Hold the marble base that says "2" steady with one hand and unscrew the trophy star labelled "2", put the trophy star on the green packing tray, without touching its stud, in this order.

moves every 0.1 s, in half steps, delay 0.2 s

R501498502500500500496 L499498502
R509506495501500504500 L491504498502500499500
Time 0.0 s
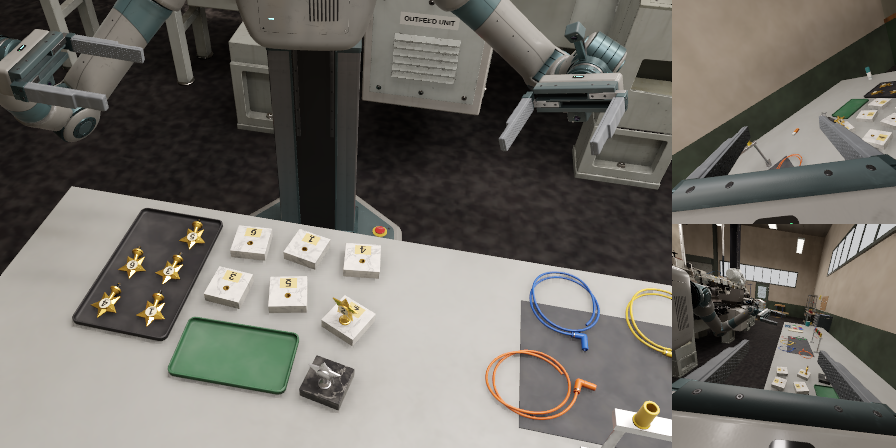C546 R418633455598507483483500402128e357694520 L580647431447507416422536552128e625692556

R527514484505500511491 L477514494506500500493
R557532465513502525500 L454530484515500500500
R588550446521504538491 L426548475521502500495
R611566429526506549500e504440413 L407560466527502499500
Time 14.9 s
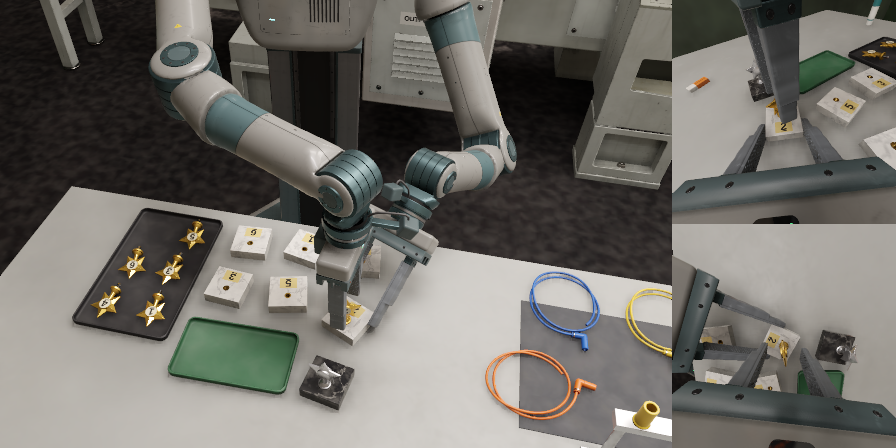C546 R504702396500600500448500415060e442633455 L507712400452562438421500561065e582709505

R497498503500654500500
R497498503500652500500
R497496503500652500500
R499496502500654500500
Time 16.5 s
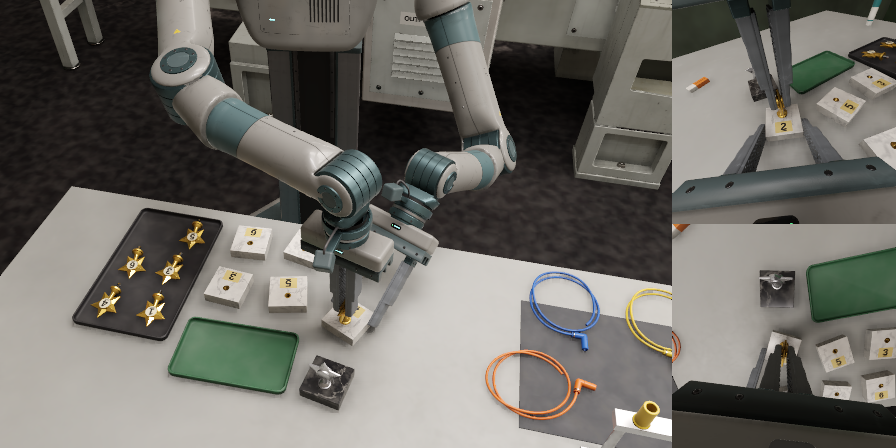C546 R504702396500600500405500530010e442634455 L507712400452561437421500561065e582709505

R497498503498346501500
R499498502498346501500
R499496502500346500500
R499496502500346500500
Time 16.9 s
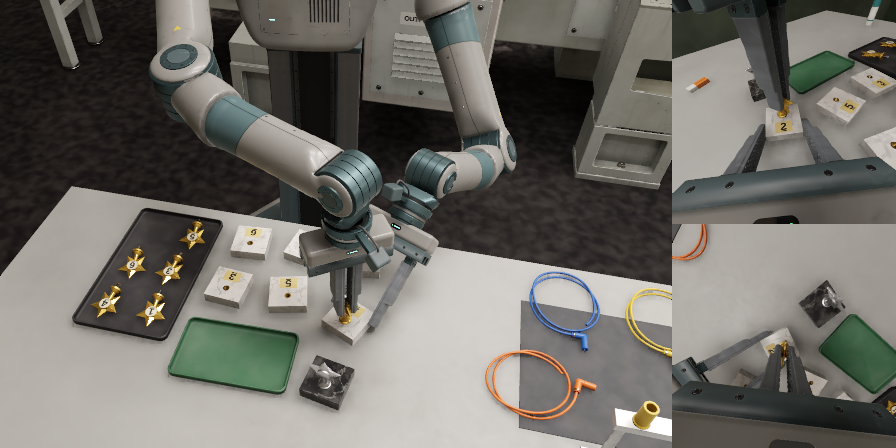C546 R504702396500600500415500448010e442633455 L507712400452561437421500561065e582709505

R499498502500346500500
R497498503498352499500
R497498503498388499500
hold
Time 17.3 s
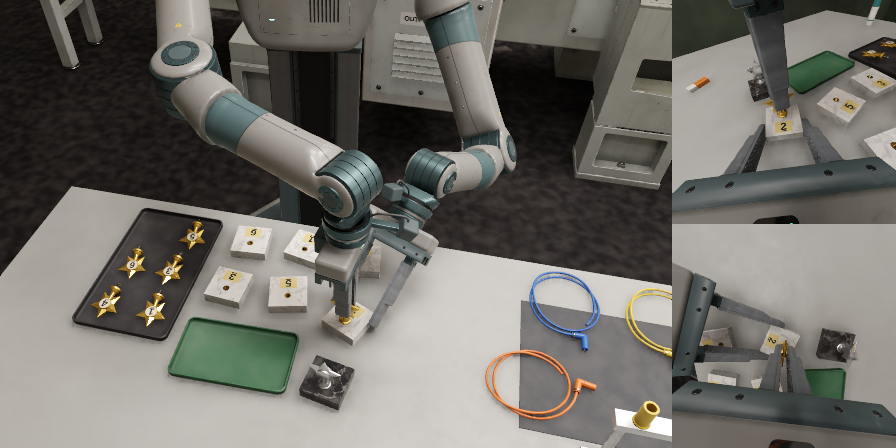C546 R504702395500600501483501401010e443631455 L507712400452562437421500561065e582709505

hold
R499498502500492500500 L499496502500500500500
hold
hold
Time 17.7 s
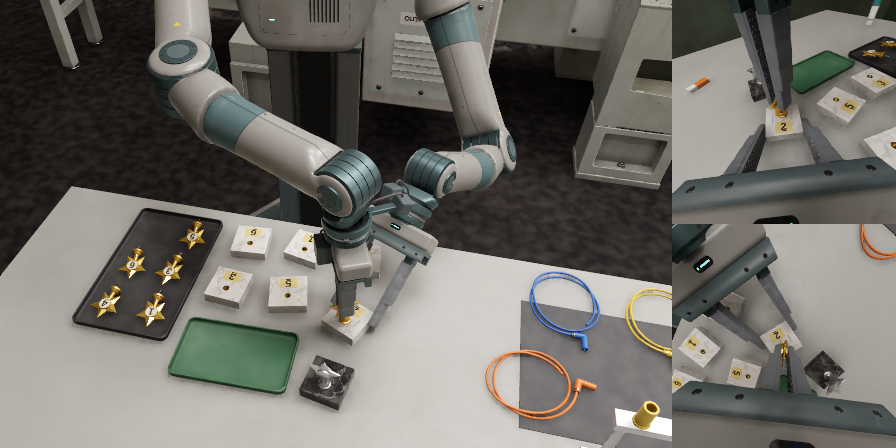C546 R504702396500600500521500402010e442631455 L507712400452562437421500561065e582709505

hold
R497498503498548501540
R497498503500594500540
R499498504500632500540e509514504
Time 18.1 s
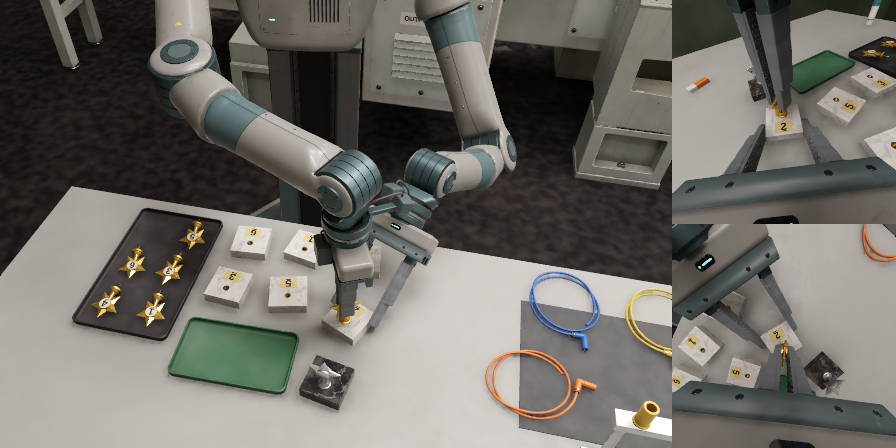C546 R504702395500600500521500402010e442631455 L507712400452562437421500561065e582709505

R499496504500646500520
R499496504500652500500
R497498503500654500500
R497498503500654500500
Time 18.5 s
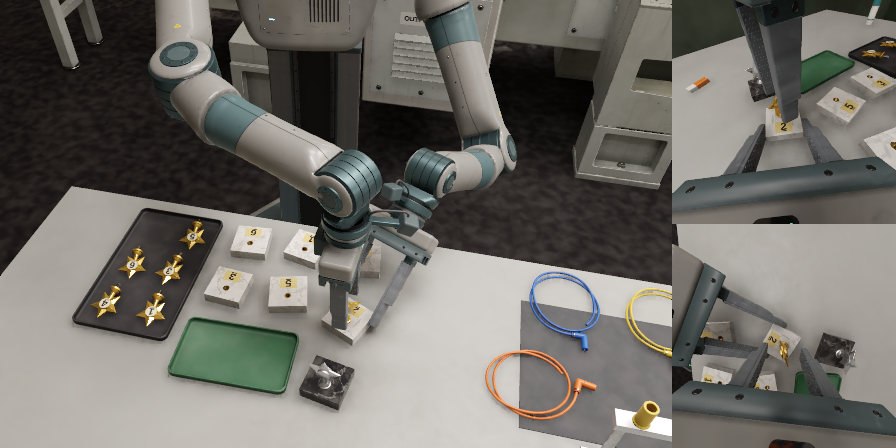C546 R504702396500600500454500411060e442633455 L507712400452562438421500561065e582708505

R497498503500654500500
R499498502500654500500
R499498502500654500500
R499498502500654500500
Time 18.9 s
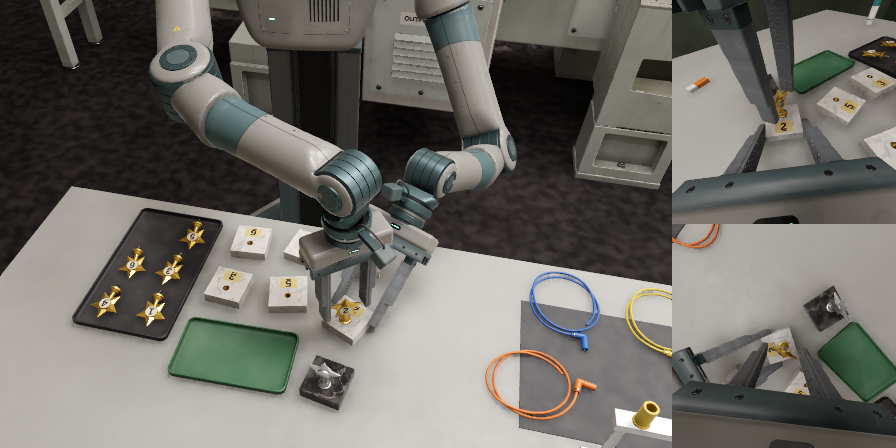C546 R504702396500600500403500477060e442634455 L507712400452562438421500561065e582708505

R497496503500654500500
R497496505500654500500
R497496505500654500500
R497498503500618500460
